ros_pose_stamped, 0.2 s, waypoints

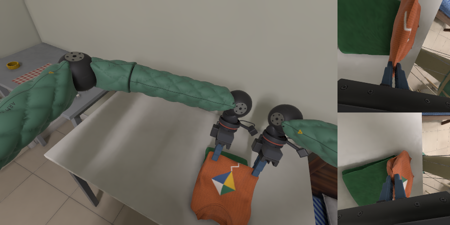R 670 -350 165, -40 0 -92, -92 0 40, 7. L 671 -207 165, -39 0 -92, -92 0 39, 7. Base. Camera 287 -124 711, 67 20 -71, 37 -93 9
right_pose: {position: {x: 0.6704, y: -0.3499, z: 0.1653}, orientation: {x: 0.692, y: -0.693, z: -0.144, w: 0.142}}
right_gripper: {position: 0.0067}
left_pose: {position: {x: 0.6714, y: -0.2075, z: 0.1651}, orientation: {x: 0.692, y: -0.693, z: -0.141, w: 0.142}}
left_gripper: {position: 0.0073}
base: {forward: 0.0000, left: 0.0000, turn_left: 0.000}

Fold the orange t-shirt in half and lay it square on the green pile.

right_pose: {position: {x: 0.6860, y: -0.3500, z: 0.1521}, orientation: {x: 0.689, y: -0.690, z: -0.158, w: 0.159}}
right_gripper: {position: 0.0072}
left_pose: {position: {x: 0.6867, y: -0.2081, z: 0.1523}, orientation: {x: 0.689, y: -0.690, z: -0.157, w: 0.157}}
left_gripper: {position: 0.0049}
base: {forward: 0.0001, left: 0.0000, turn_left: 0.000}
